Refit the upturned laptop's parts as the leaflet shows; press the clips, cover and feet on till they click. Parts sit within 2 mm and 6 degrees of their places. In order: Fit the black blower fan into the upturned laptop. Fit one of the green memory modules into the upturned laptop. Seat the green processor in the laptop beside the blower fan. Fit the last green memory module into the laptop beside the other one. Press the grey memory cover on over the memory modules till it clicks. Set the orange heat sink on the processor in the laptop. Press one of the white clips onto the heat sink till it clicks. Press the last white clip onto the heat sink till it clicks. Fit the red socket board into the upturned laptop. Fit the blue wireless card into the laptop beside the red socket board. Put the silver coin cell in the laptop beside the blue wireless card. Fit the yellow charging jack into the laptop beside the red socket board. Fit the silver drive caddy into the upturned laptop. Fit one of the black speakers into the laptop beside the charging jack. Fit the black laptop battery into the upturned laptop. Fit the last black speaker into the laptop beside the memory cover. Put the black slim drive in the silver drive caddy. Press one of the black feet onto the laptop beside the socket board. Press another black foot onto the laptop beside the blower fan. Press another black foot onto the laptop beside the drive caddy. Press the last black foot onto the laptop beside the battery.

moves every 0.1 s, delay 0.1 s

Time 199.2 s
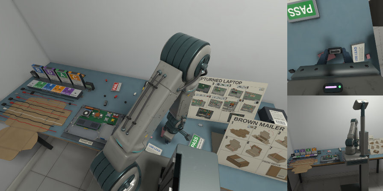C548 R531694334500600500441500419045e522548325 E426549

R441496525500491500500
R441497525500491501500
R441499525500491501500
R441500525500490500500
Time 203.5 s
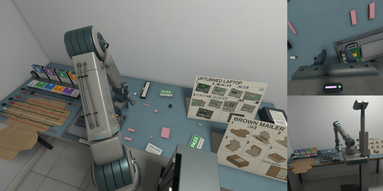C548 R471692384500600499442499418060e458556346 E426549

R528498549500533500500e495525519
R528499548501534500500
R527500547501534500500
R529502548500535500500
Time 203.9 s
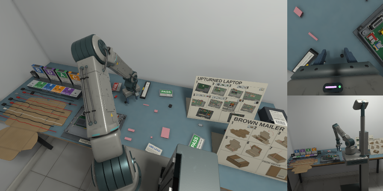C548 R483691406500600499410499457060e457569355 E426549

R530503549500534500500
R530505550501532500500
R528507550501529500500
R526510545501523500500
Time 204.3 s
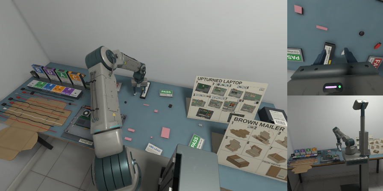C548 R496693428499600499400499505060e463587365 E426549

R522513538501517500500
R515512525501511500500
R508511514501505500500
R503506506
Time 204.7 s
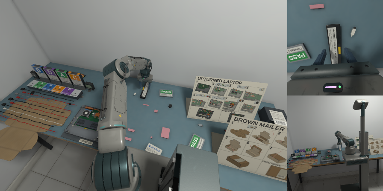C548 R504698441499600499404499527060e472602370 E426549

hold
hold
hold
hold
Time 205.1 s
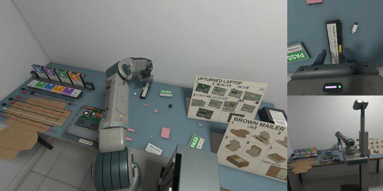C548 R504699442499600500404499528060e472602370 E426549

R500507501500500499500
R500513501
R500514501
R500510500
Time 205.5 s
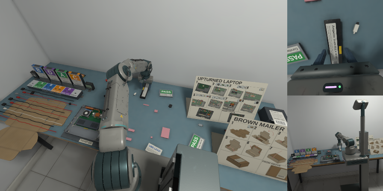C548 R504703443500600499404500528060e473606370 E426549

hold
hold
hold
R500500500500500500478
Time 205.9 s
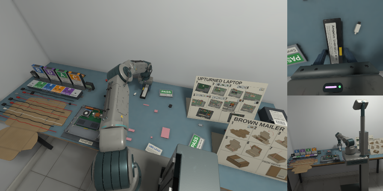C548 R504705443500600499404500528060e473606371 E426549

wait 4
R500500500500500500490
hold
hold
R500494500
R499487499
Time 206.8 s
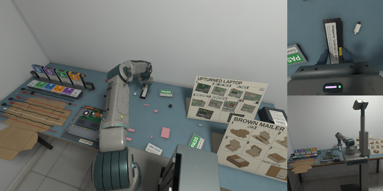C548 R504704442500600499404500528046e473606370 E426549

R497481497e491486497
R493480493500502500500
R483483485500505500500
R474486475500508500500
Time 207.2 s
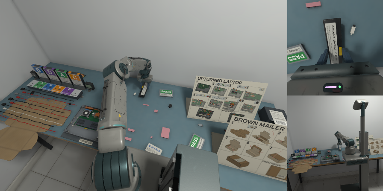C548 R500697439500600500405500531046e467597368 E426549

R465489465500511500500
R459490460500514500500
R456492457500518500500
R456494457499520500500e457474474
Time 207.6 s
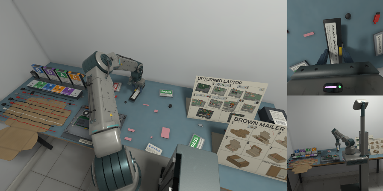C548 R484693423500600500414500550046e450582360 E426549

R456496457499521500500e459479473
R456497457500522500500e462481471
R456497457500523500500e463482469
R456497457500524501500e465485468
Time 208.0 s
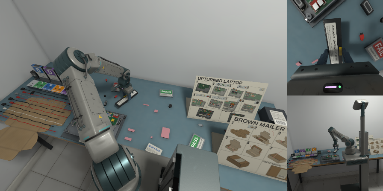C548 R465691404500600500435500576046e433573347 E426549

R456498457500525501500
R456499457499525500500
R456500457499524500500
R456500457500524500500
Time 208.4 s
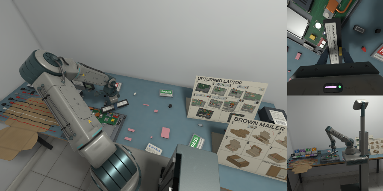C548 R446691385500600500468500595046e419568332 E426549

R456500457500523500500
R456501456500522500500
R456502457500521500500
R456502457499520501500e477500455
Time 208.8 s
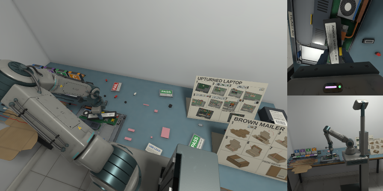C548 R424692364501600500505500600046e407565313 E426549

R458502459499517501500e480501457
R462503462500514500500e485501460
R468504469500510500500
R475504475500507500500
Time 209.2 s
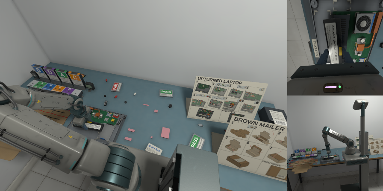C548 R409694349500600500524500597046e400566296 E426549

R484504484500505500500
R492505492
R497503497
hold
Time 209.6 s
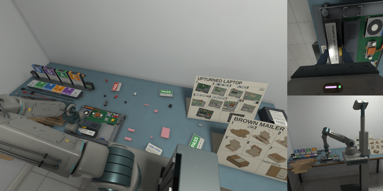C548 R406696345501600500527500596046e399567292 E426549

hold
hold
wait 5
R499504500
R499509501500501501500
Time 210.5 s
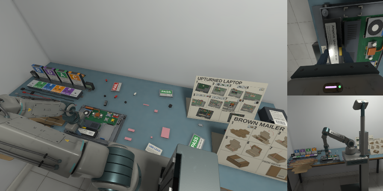C548 R406696345501600500527500596046e398568292 E426549

R499510501
R500507500
hold
hold
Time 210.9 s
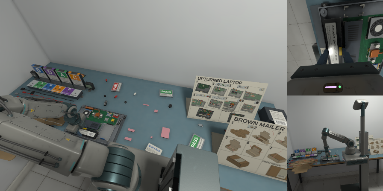C548 R405699345500600500528500596046e397570294 E426549

R500500500
hold
hold
R500501500500500500510
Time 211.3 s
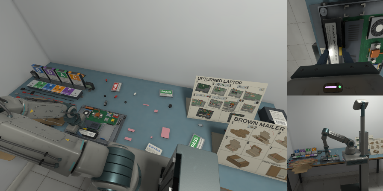C548 R406700345500600500528500596046e397570294 E426549

R500501500500500500505
hold
hold
hold
hold
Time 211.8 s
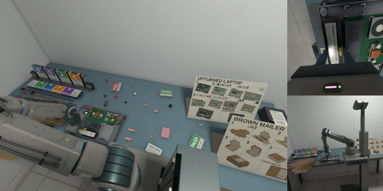C548 R405700345500600500528500596051e397570294 E426549

R500493500
R500487501
R503486508
R507489517500499500500
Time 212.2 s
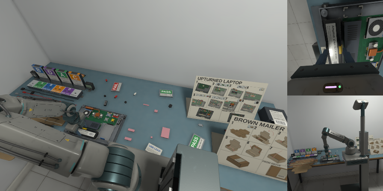C548 R406696347500600500528500596051e399568293 E426549

R511492532500497500500
R516494545500495500509
R519496552500494500500e505512537
R520498555500493500500e506515539
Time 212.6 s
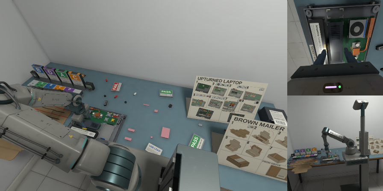C548 R412693364500600499521500598060e401570305 E426549

R520499556500493500500e509516541
R521501556500493500500e512517542
R521504555500493500500e513520541
R520506553501493500500e514522540
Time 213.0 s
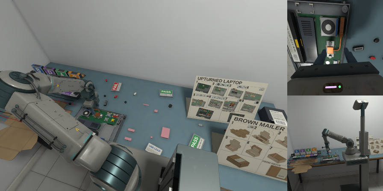C548 R421693388500600499511501599060e405578323 E426549

R517510548501495500500e514523536
R514512540500497500500e514523531
R509513526500498500500e510518521
R505511513e505512512
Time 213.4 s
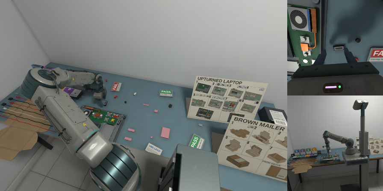C548 R427698405500600499505501600060e411587337 E426549

R502506505e501506504
hold
hold
hold
hold
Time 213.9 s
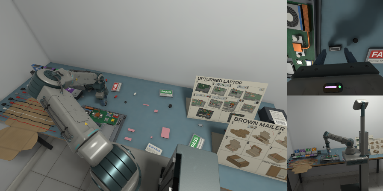C548 R427700407500600499505501600060e411589338 E426549

R500507500501499501500
R500513500
R500514499
R500511499
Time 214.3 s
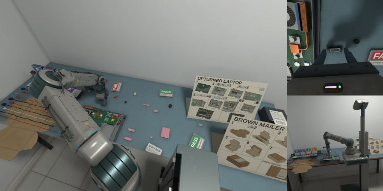C548 R427704407500600500504500600060e412591339 E426549

R500506500
hold
hold
R500500500500500500481
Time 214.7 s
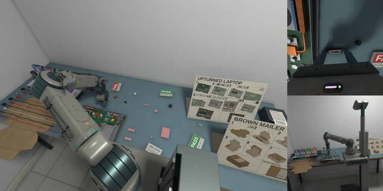C548 R427706407500600500504500600060e412592340 E426549

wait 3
R500500499500500500495
hold
R500500500
hold
hold
R500491500
